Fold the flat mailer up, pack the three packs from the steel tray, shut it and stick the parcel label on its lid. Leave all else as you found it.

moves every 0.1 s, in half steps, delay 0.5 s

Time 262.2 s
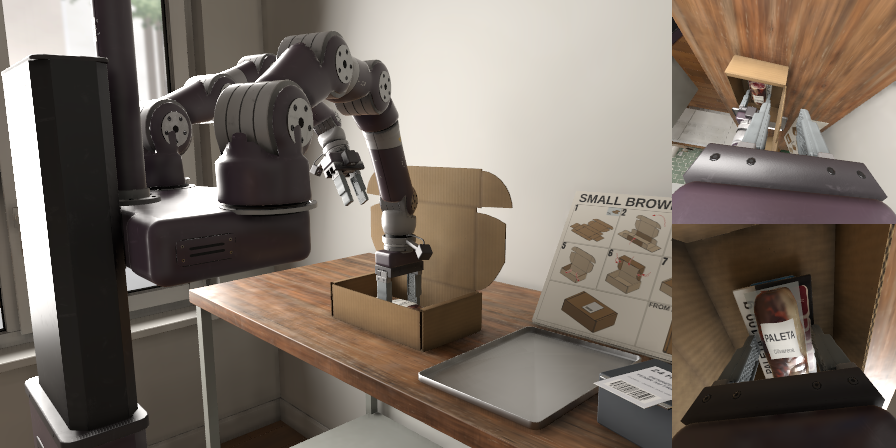C509 R531594540500600500422500438072e512482502 L513544602531585456578504562039e460468574

R501430485525500486500e488416467 Le501506503
R503448481539500478478
R504458475545500474500e483446448 Le503504499
R509458466544500473500e483460443
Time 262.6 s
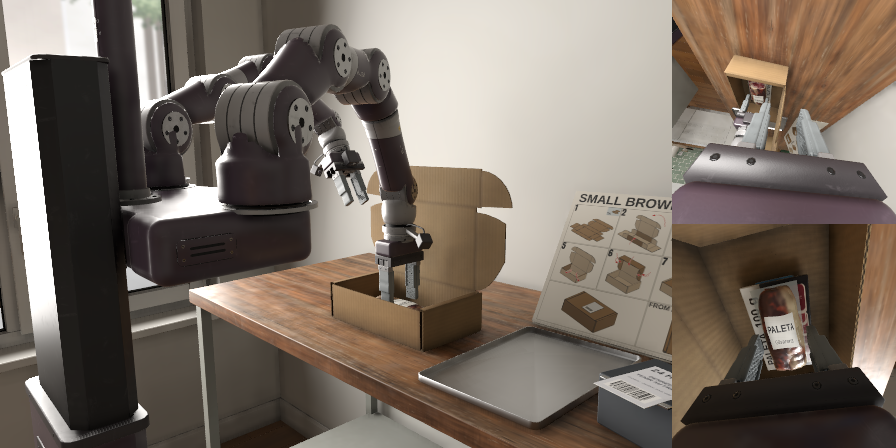C509 R531587541500600500422501438060e512477501 L513544602531585456578504562039e460468574

R521458443537500470500e491468441
R535458421530502469500
R545458411525504470500
R548460415522502476500
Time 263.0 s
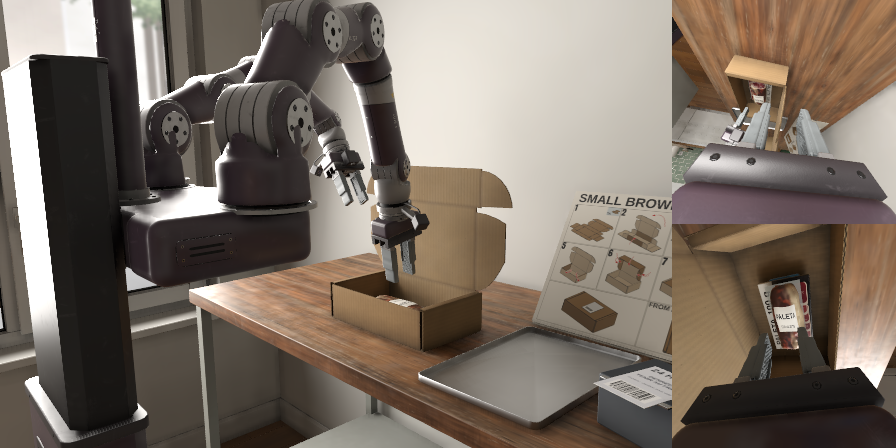C509 R532574538512597522423523440038e509460494 L513544602531585456579504562039e460468574

R559464427517498493500
R572466441514494512500
R582466449509492525500
R584468450507490529500
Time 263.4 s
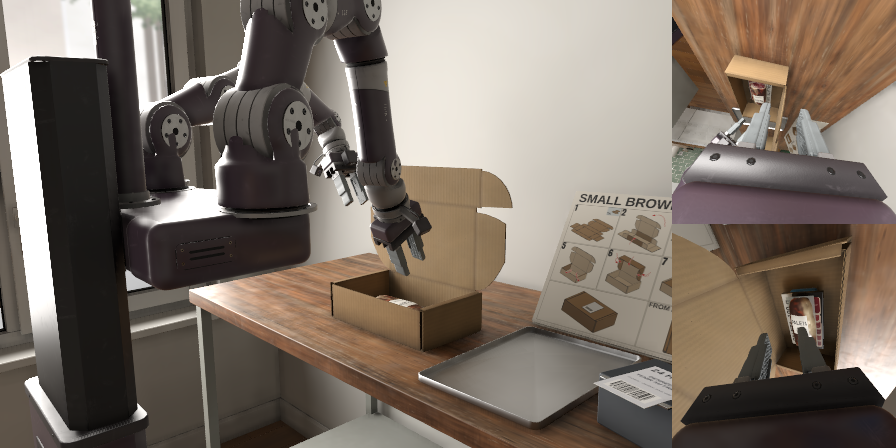C509 R537565525531584545431553450038e507452482 L513544602531585456579504562039e460469574

R584468450505490530500
R582466453505490530500
R576468464501488532500
R571472477496488537500
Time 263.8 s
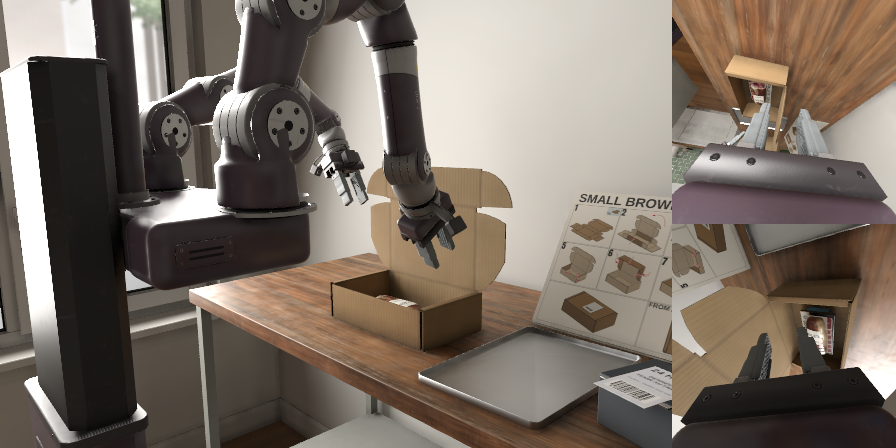C509 R550558512530577556432559456038e515448468 L513544602531585456578503562039e460469574

R564476503485488540500
R557478524477486542500
R553480533473486542500
R549482531472488539500
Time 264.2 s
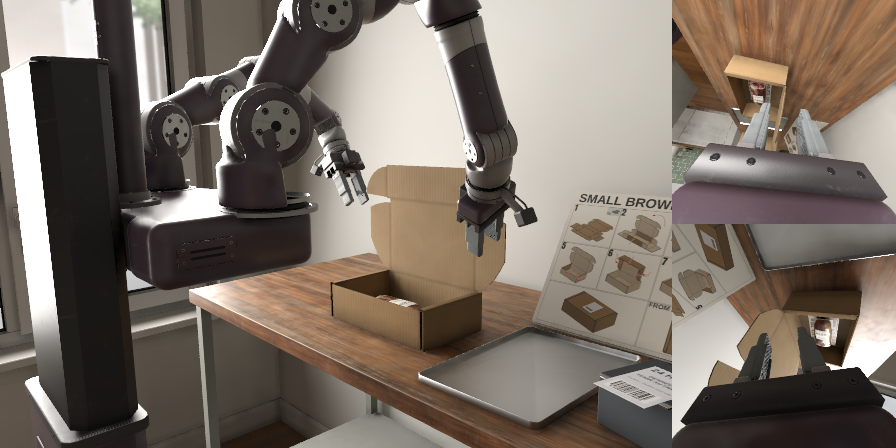C509 R570550502506579561423543452038e533445454 L513544602531585457578503562039e460469573

R531488519480492525500
hold
R495496502499500502500
hold
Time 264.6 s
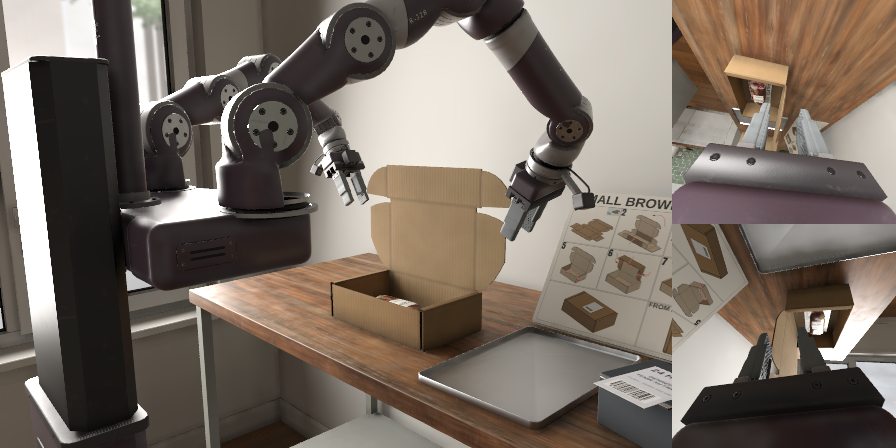C509 R581546504480584551420516442038e541452456 L513544601531585457578503562039e460469573

hold
hold
hold
hold
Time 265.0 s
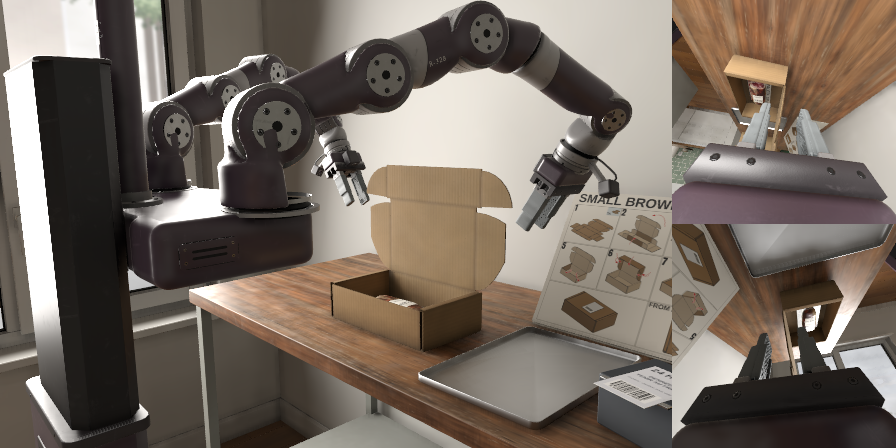C509 R587544507465585539422496437038e548468462 L513544602530585456578504562039e460468573

hold
R496498500
R496498500
hold
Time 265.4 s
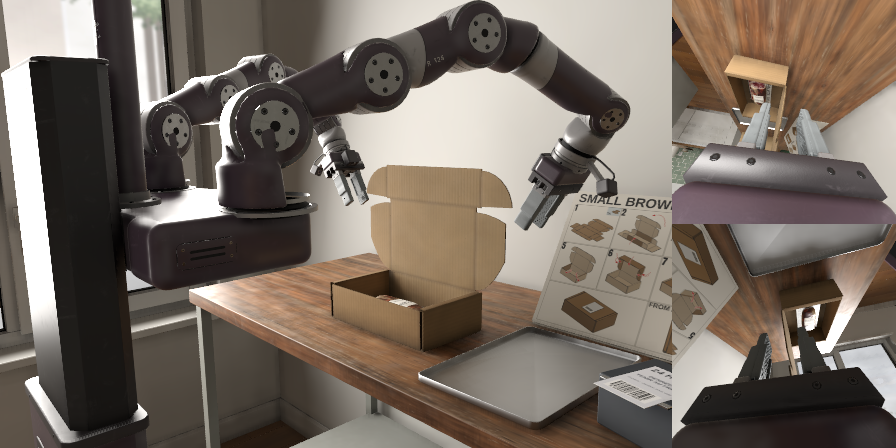C509 R587544508464585539422496437038e548468462 L513544602531585456578504562039e460469573

hold
R479504530503502499500 L527506467503500499500
R461508561504504497500 L553514440504500497500
R454508564 L554512434
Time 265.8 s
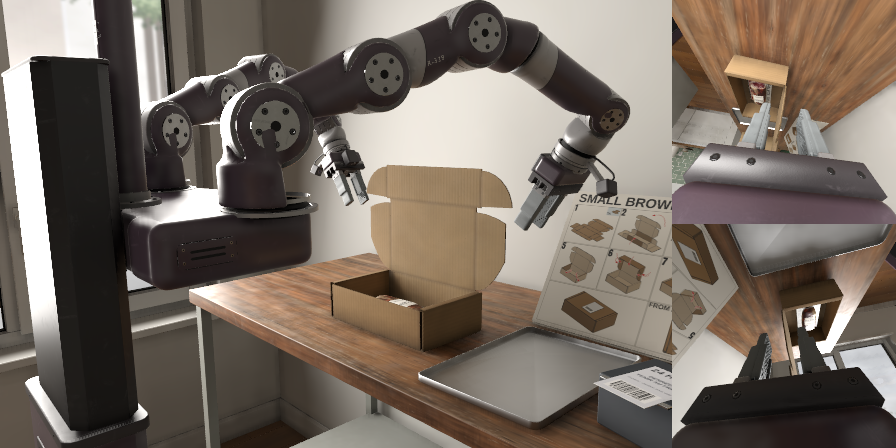C509 R587544508465585539422496437038e548468462 L513544601531585456578503562039e460468573

R459502551501504498488 L540504447501498498488
R465498531501514498500 L523498458501488498500
R469498515503526499500 L506498467501474498500
R475498500504538497500 L493496476500462496500
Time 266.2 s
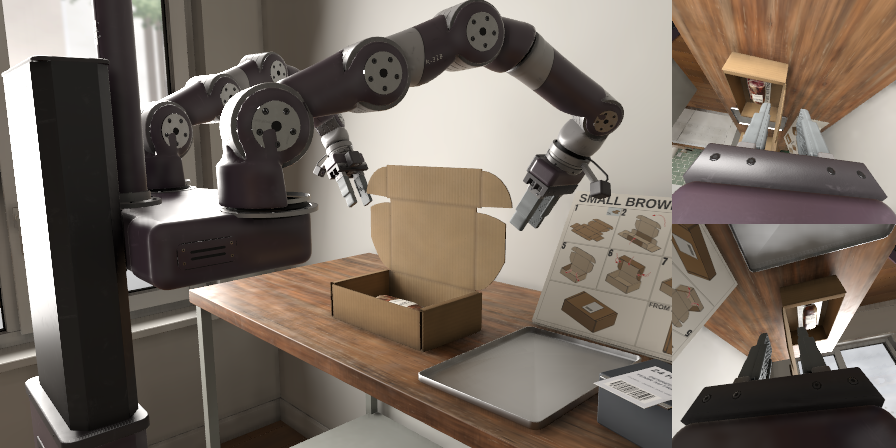C509 R583545514466585541421498438038e546466465 L519546596531585457579502562039e463467570

R481496492505546498500 L487496482501454494500
R484494492507548499500 L487496486499452493500
R484496492507548499500 L489496487499452493500
R480498494510548498500 L489498483498452490500
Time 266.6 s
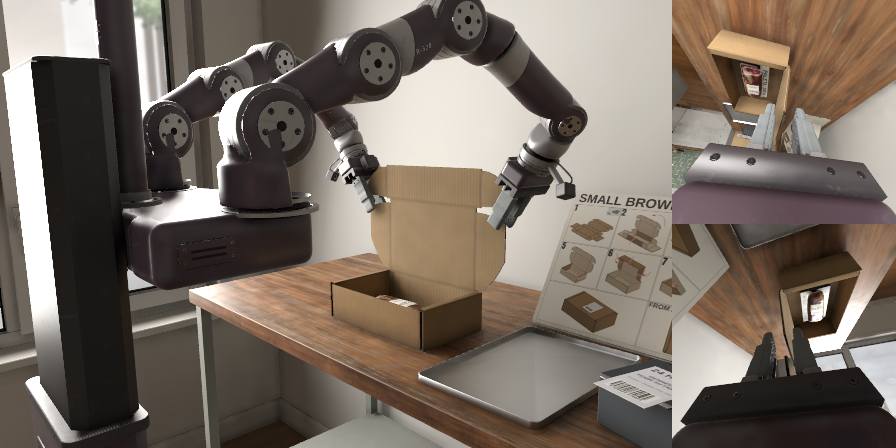C509 R577546522469585543417499444026e543462469 L525547587534585460575501566027e466463566

R476498494513548498500 L489498478499452488500
R472498492513548498500 L485498476500452487500
R472498492513548498497 L485498476500452487500
R474498497513548498509 L488500476499452488500
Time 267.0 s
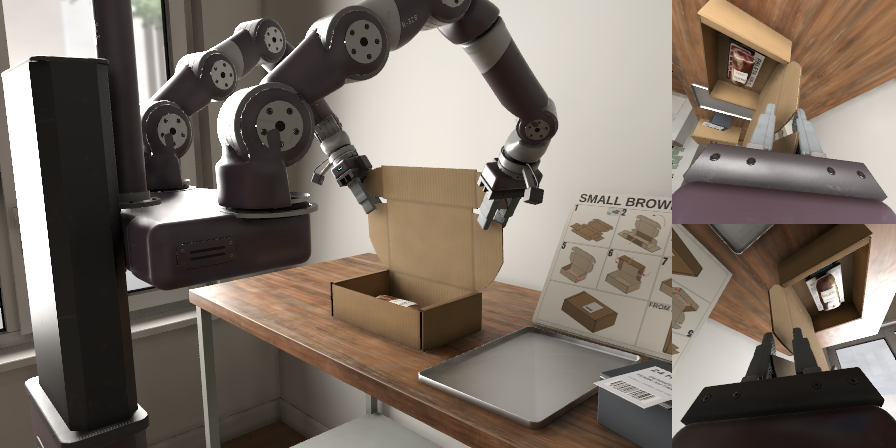C509 R573546521486583555404501473026e537452466 L523546584549583473550499587027e462452561

R476498503513548498500 L494500474499452488500
R477498506511550497500e465490522 L499502472499452488500e515490460
R477500506511550497500e482494520 L501502473501450489500e518496458
R477500506511550497500 L503502474501450489500
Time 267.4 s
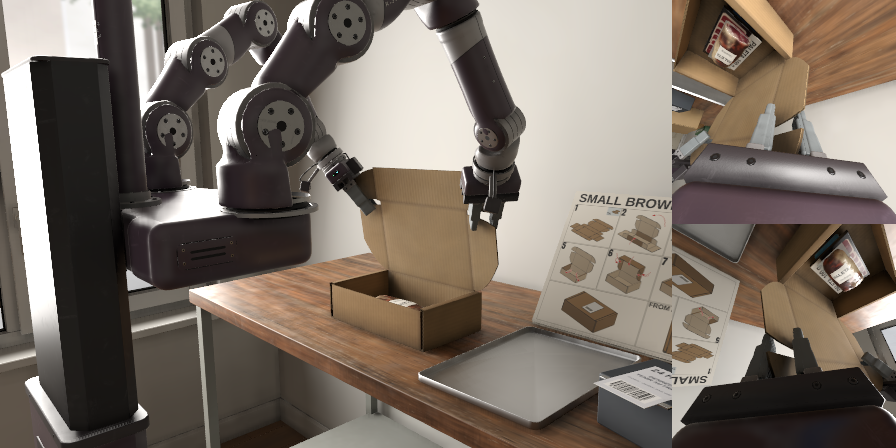C509 R568546519508578562400503508026e530445464 L521546580562578493517496599027e458445555

R475502509511550497500 L503504474501452489500
R476502512511550497500 L507504474501452489500
R476502515512548495500 L510504473503450490500
R475502516512548495500 L510504473504450488500
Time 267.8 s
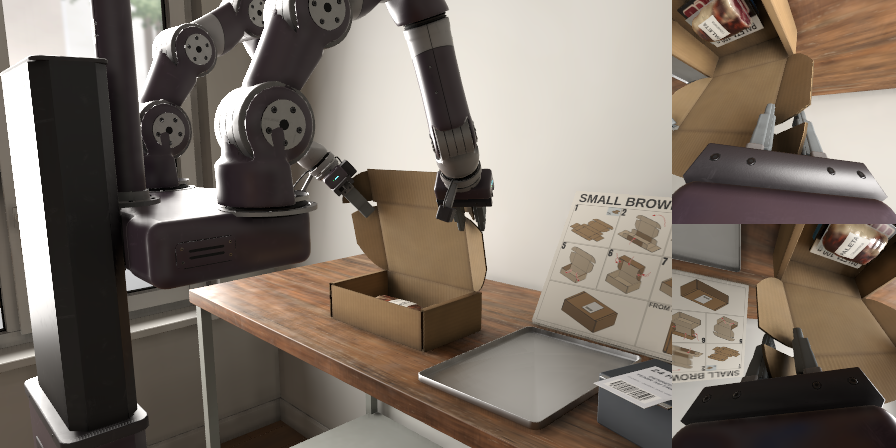C509 R564546519531572562409503542027e523442466 L519546575567572515482497598027e458442548

R478502515511546497473 L511502476503454490473
R495496518500534504500 L515496492496468500500
R510490524493518512500e484492500 L525488504490482510500e510496490
R506488531494502511500 L530488500491496509500e504486497
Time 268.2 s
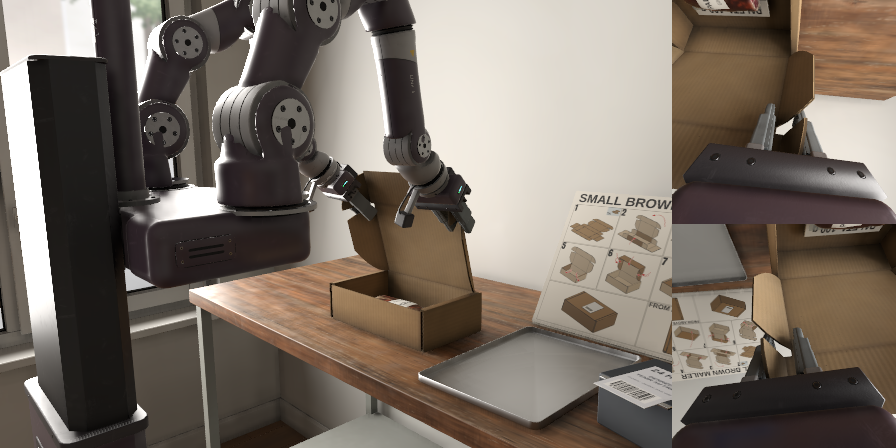C509 R559547520553567552430501571027e515442473 L519547570563567538449499586027e462442538

Le504492497
hold
R490494519503492499500
hold
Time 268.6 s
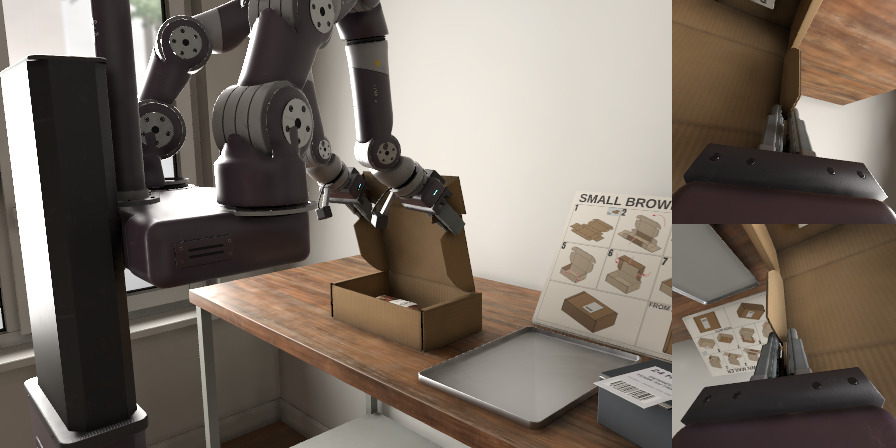C509 R557547521565567535454499589011e508443482 L519548569549567555425501566011e469444528

hold
R484498514506500492500 L509498482506500489500
R476504507513510484500 L502504476512492482500
R469512499519506476500 L493512471518494475500
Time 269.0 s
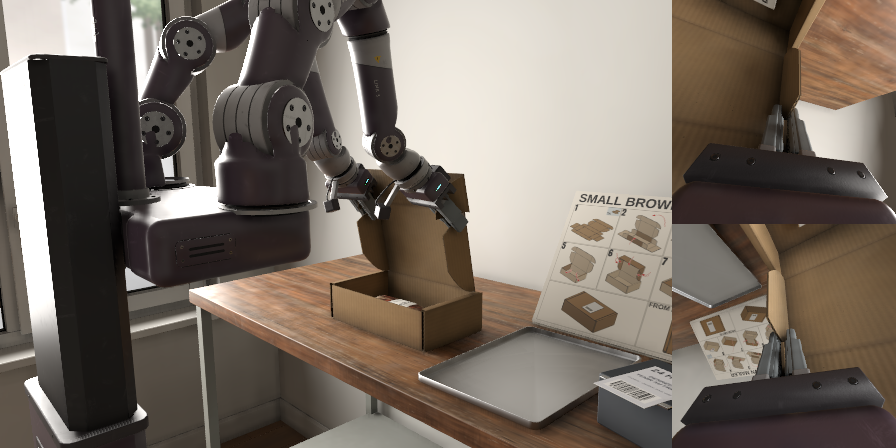C509 R559546522564571531457499590010e507442481 L521547570545571554423501563010e469442528

R464518495522498471500 L487518470522502471500
R464526492524490468500 L483526468525510470500
R465532493522486467500 L485532469527514471500
R469538495520484467500 L487538473527516471500
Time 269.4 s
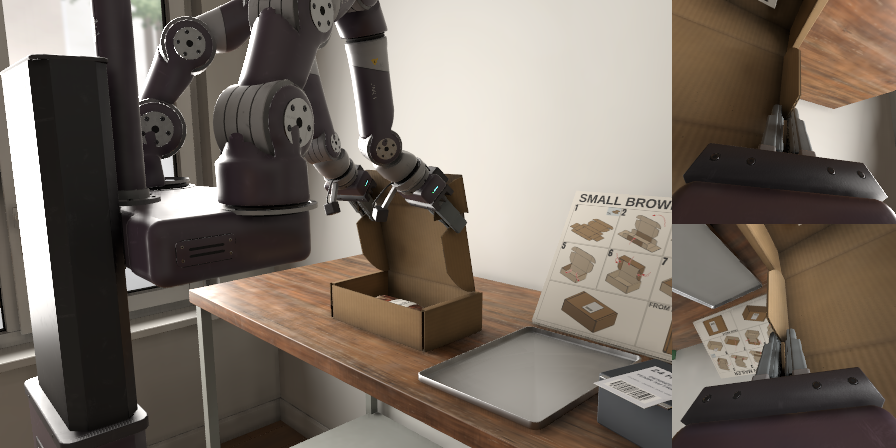C509 R558547522567568530461498592010e506443482 L520548569545568558420502560010e470443528

R473540499516484470500 L490540476523518474500
R481528506509486482500 L500528482513514484500
R491512513504490493500 L510512490505510496500
Re492502494
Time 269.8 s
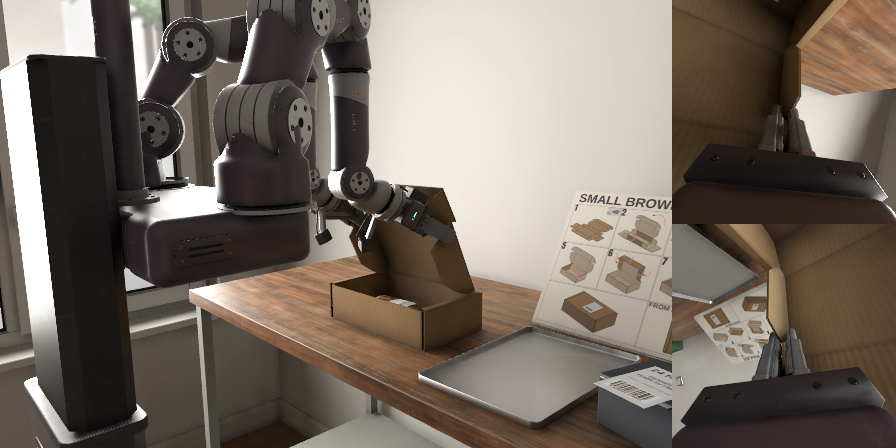C509 R552551517580547538462490592010e504454489 L514552564556547569420508559010e476454523

hold
hold
R495500518
L514500491500506500520
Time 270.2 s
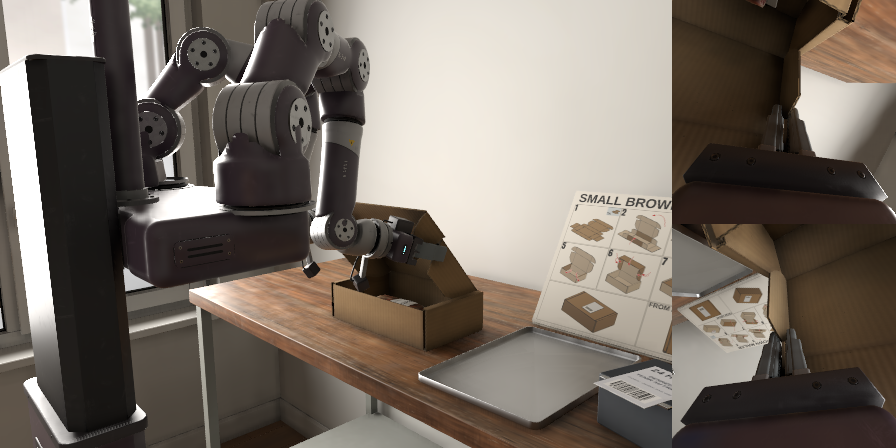C509 R548558514584528547455488588010e503473496 L510558561565528570425511565010e483474522

hold
hold
hold
L499500497500506500500
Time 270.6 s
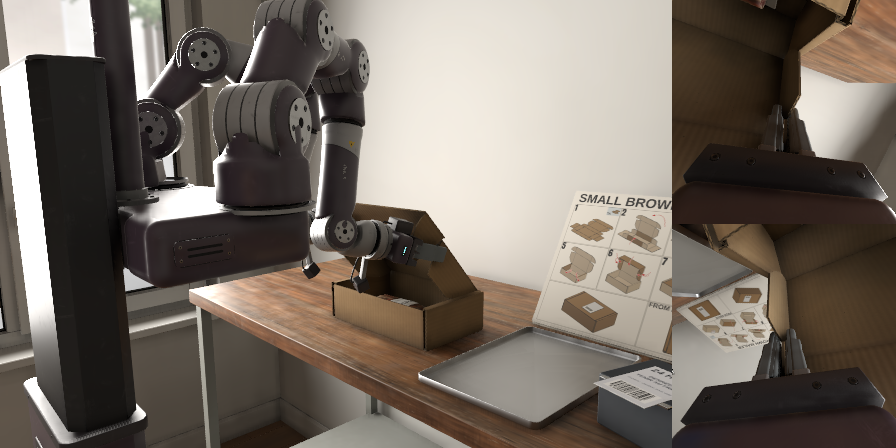C509 R548558514584528547455488588010e503474496 L510558561565528570425510565010e483474522

L482512488499520511500
L461522479497534523500
L453514477486534531500
L458496477476528532500
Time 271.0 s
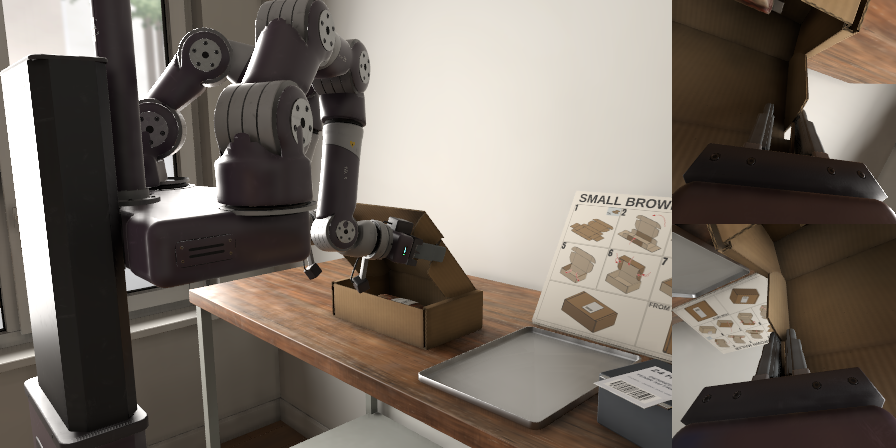C509 R548558515583528548453489587010e503474496 L511559560566529569426510567030e483474522

L465478477467522532500
L469466474460520528500
L469454472456518527500
L468444471455520526500
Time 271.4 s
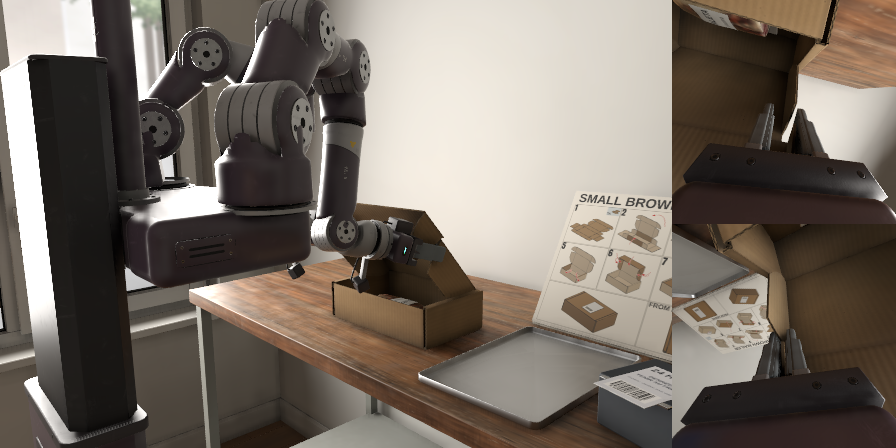C509 R548558515583528549453489587010e503474496 L506562558572538558437503577030e481474527

L469432470454520523500e386386489
L471422473456518519500
L485420485463514519500
L505420496468510517500
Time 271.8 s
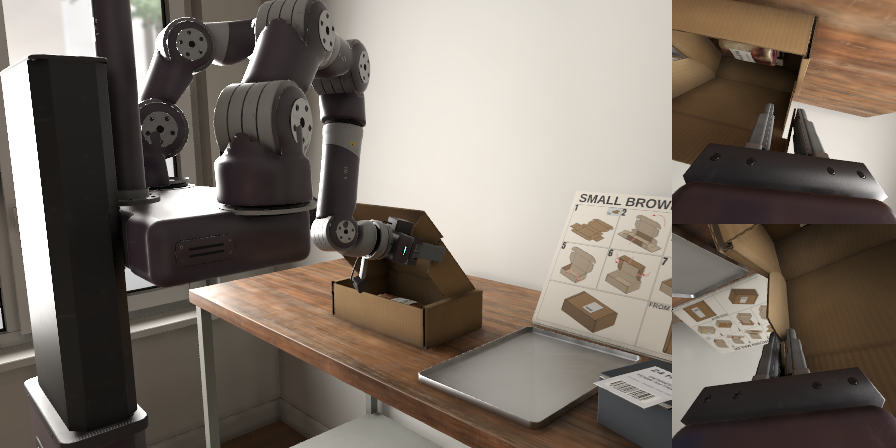C509 R548558515583528549452489587010e503474496 L499557553569565534448511585030e469455537

L528428508475506516540
L549438522479502518540
L563464534485500519540
L563506538491500518525
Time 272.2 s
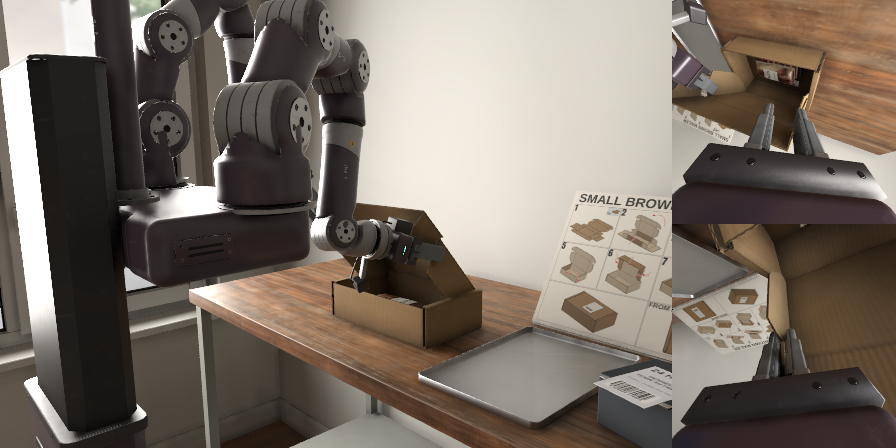C509 R547558516583528549452489587010e503474496 L493543547560580502456531584030e448432536

L557544537492500514500
L547572534492498511500
L540582531494498511500
L534582525495500509500
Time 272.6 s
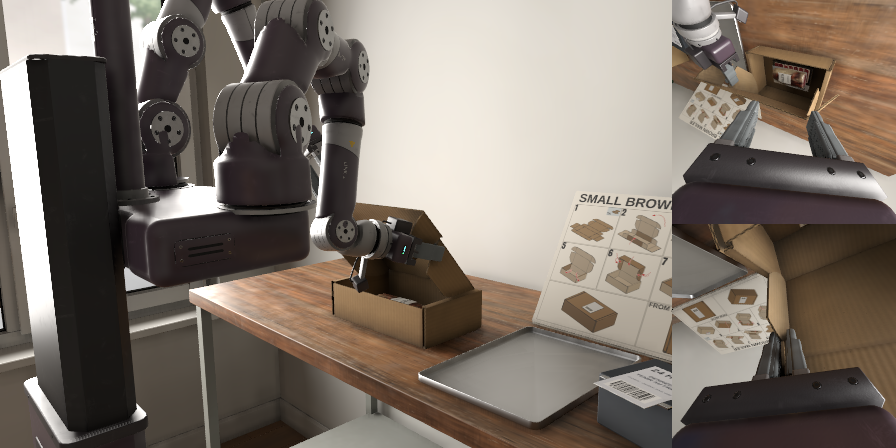C509 R547558516582528549452489587010e503474496 L500529549549586486454539580070e442422531

L524570515496500507500
L508554502499498506500
R500500500500502500520 L498532495500498504500
L493516492
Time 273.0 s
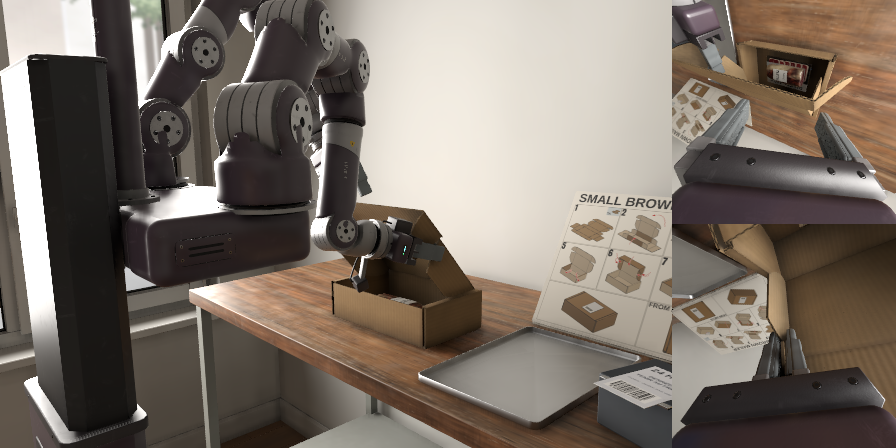C509 R547558516582528549452488587010e503474496 L511540557539590481450539577094e454431540

hold
R498496499
R491502491493492501500 L497500496
R478516473482476504500
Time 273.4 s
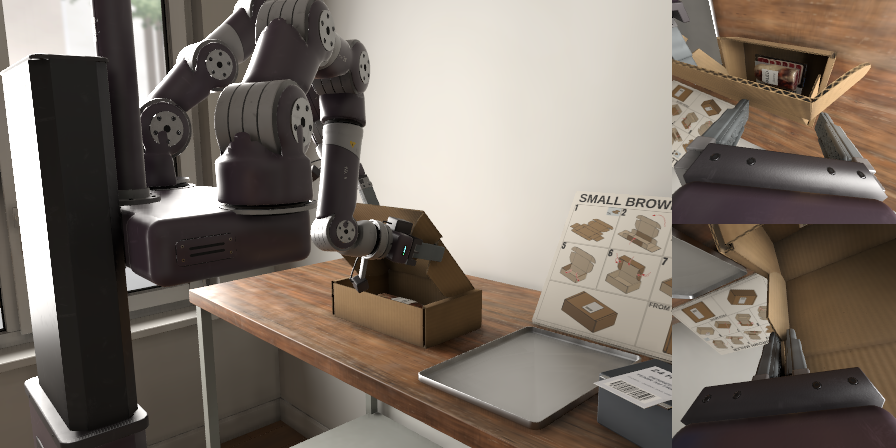C509 R547558516582528549452488587010e503474496 L515553560534592479447537576094e465442548

R468520458475466514500
R465508459475468525500
R466490466477474535500
R468474471479478543500
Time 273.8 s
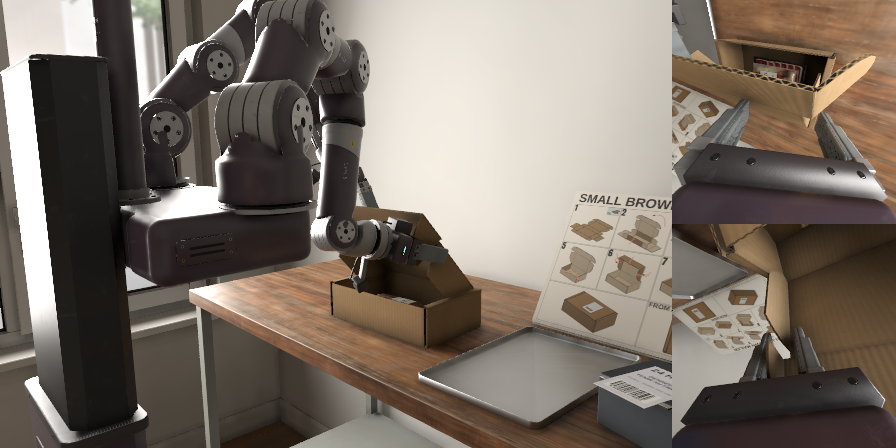C509 R547558516582529549452489587030e503474496 L515554560534592479447537576094e466443548

R467462473481480549500
R465452472483480550500
R462442473487480550500e473384393
R461430475491482550500e456396395 Le500500500
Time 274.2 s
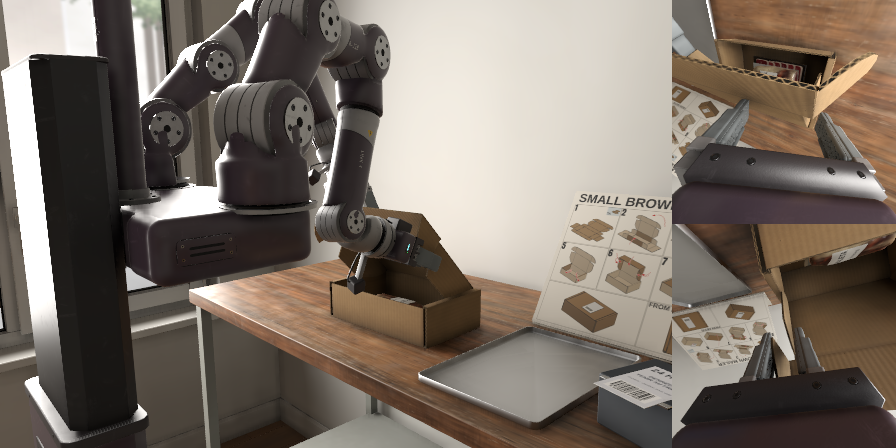C509 R541561509566547559436496576030e511469490 L515554560534592479447537576094e466443548

R470422479492484545500e455412415 Le501502498
R486420492491488538500e462430443 Le498502499
R500422509492492532540
R521432529489496528540
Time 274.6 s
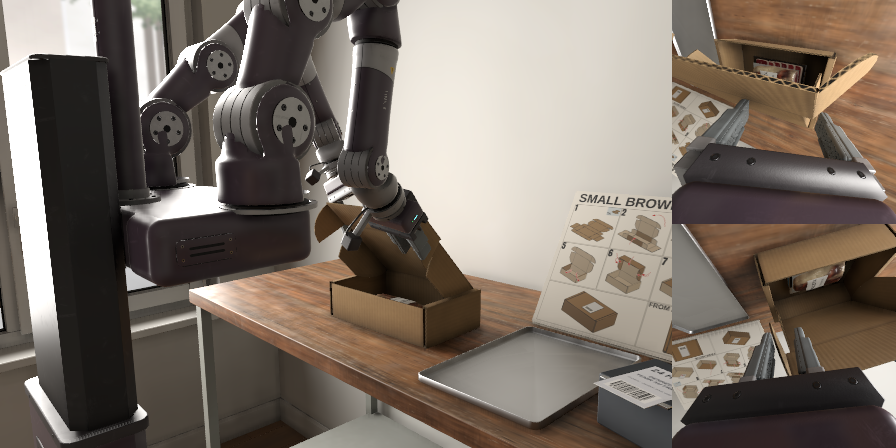C509 R535553504538572558429482568030e514445472 L515554560534592478447537576094e466443548

R541446547485498524540
R552482551483500518524
R552522546486500513500
R546558541490500510500
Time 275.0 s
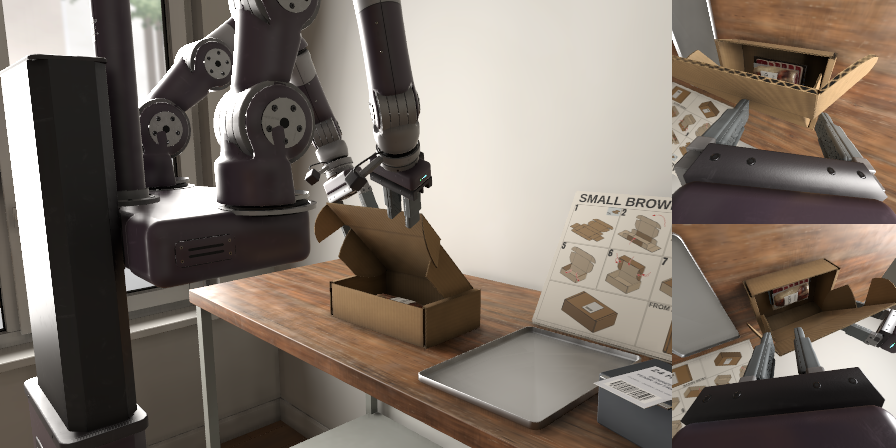C509 R530537501509582557430465562032e505427455 L515554559534592479447537576094e466443548

R540578535491502509500
R534584530492502507500
R528580524493500505500
R516564513493500505500
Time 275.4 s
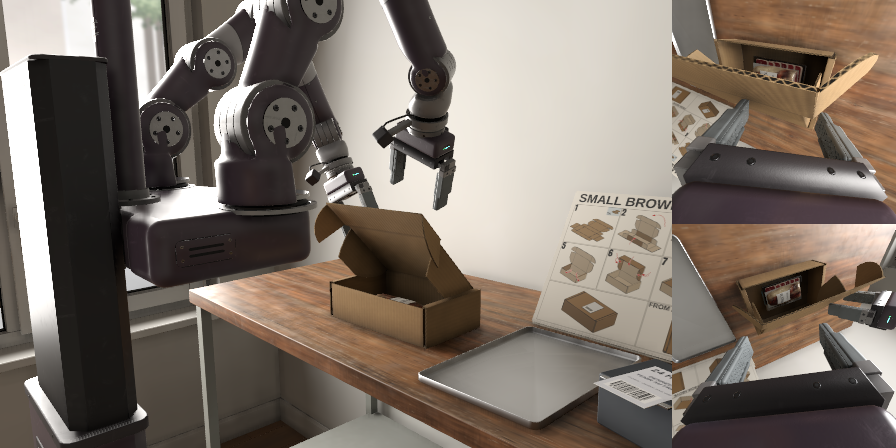C509 R538530510495588548435461565094e505423456 L515555560534592479447537576094e466444548

R499546502494502503500
R492524498
hold
R496500498500500500500
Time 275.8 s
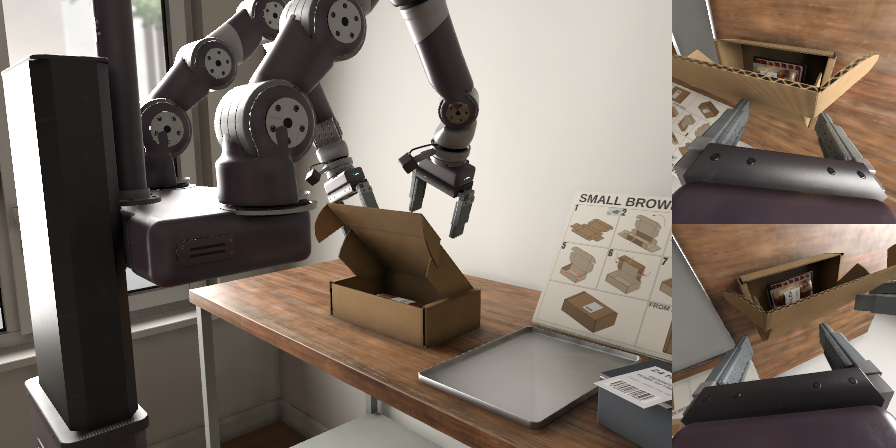C509 R547545518489590541438461568094e519435468 L515555560534592479447537576094e466443548

hold
hold
hold
hold
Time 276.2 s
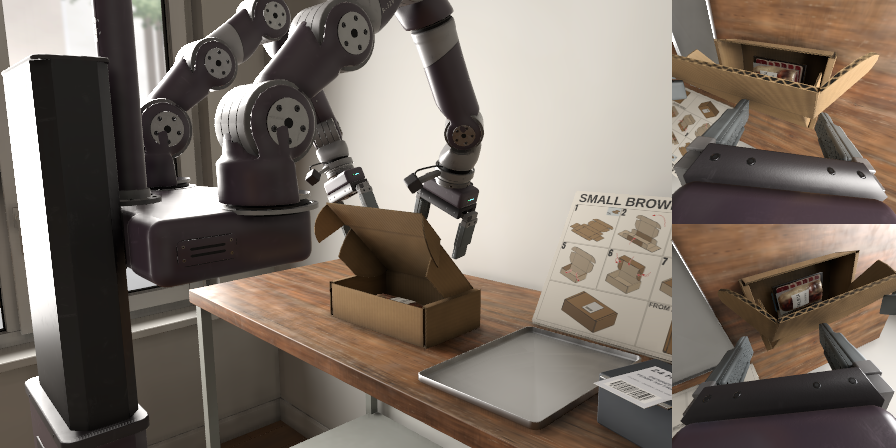C509 R547554519487592538439463570094e525443473 L515554560534592479447537576094e466443548

R483520489488496501500 L476520494502496513500
R469544481477494501500 L456542488506492523500
R463556476471496498500 L453556482507494529500
R465556472472498497500 L458556477507496529500
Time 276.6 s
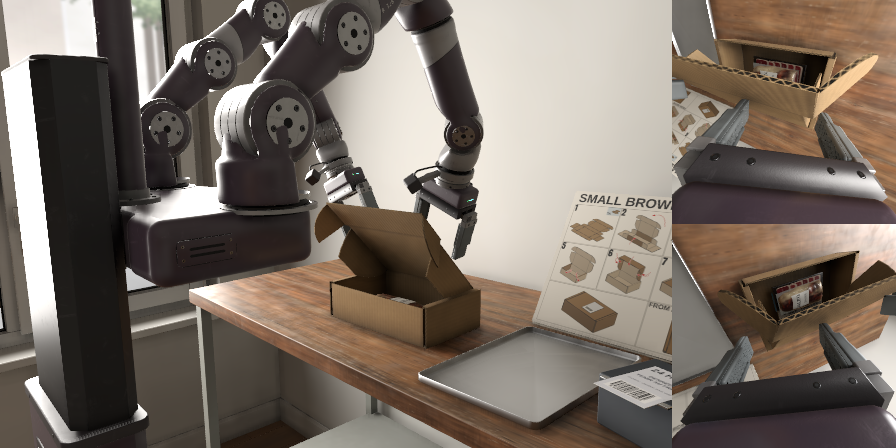C509 R547554519487592538439463570094e525443473 L515554560534592479447537576094e466443548

R467558473474500497500 L463558476508498527500
R469560474476500498500 L468560476508500523500
R474558477480500499500 L473558479504502518500
R477554479487498500500 L475554482502502513500
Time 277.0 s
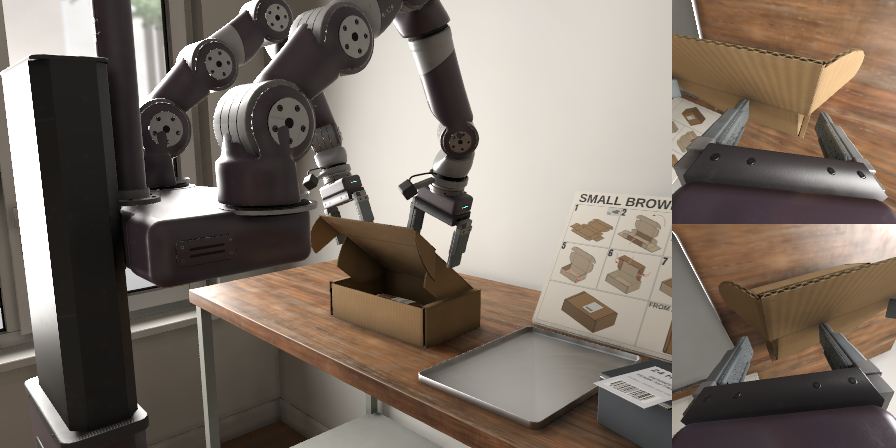C509 R544560517486595528437470572094e525445476 L510560558525595482441530575094e467445548

R482546483493498501500 L481548485501500507500
R486540488496500503500 L486540488500500504500
R492528494 L490528493
R497516496 L495518497
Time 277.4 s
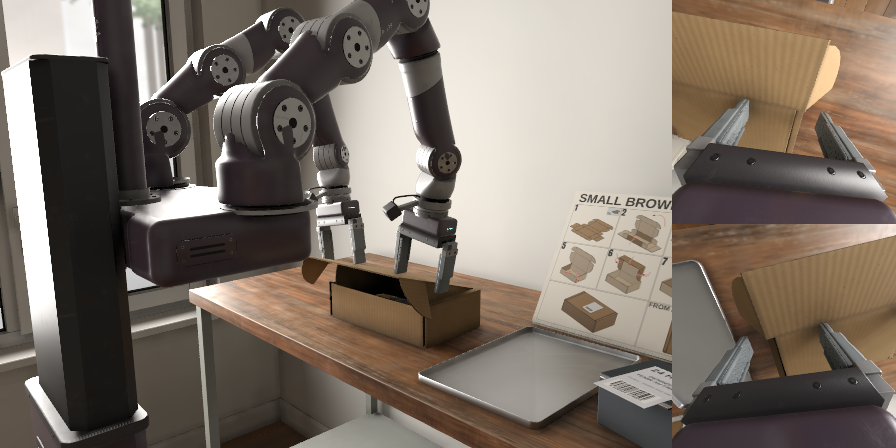C509 R538572511487599510437484576094e525451483 L503573554508599487436515575094e474451546

R498506499
hold
R498504499498500499500
hold
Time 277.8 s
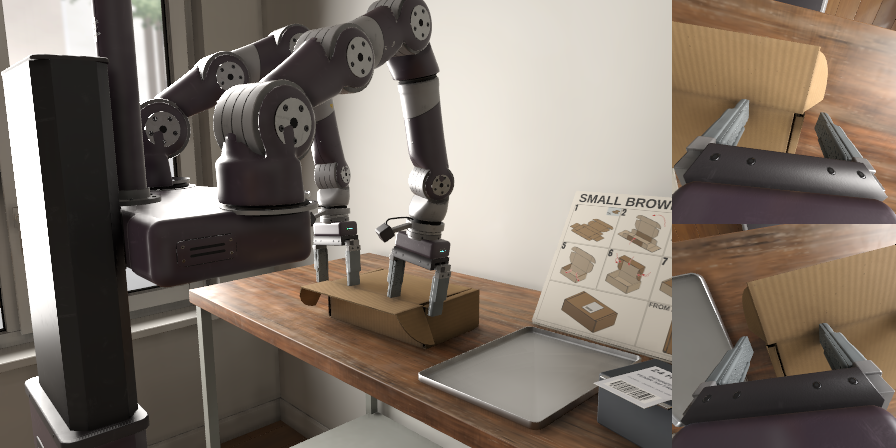C509 R534582509486599505437487576094e527459488 L500582551502599486435512575094e479459547

hold
L496498498
L495492497
L492490494501496503500
